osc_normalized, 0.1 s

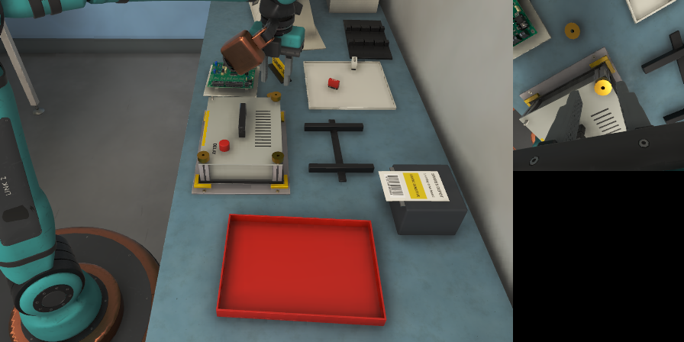R 528 398 113, 0 0 -100, 98 -17 0, 42. Camera 582 -466 671, -8 70 -70, 99 11 0

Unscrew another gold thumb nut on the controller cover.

[0.001, -0.002, -0.053, 0.000, -0.001, -0.095, 0.23]
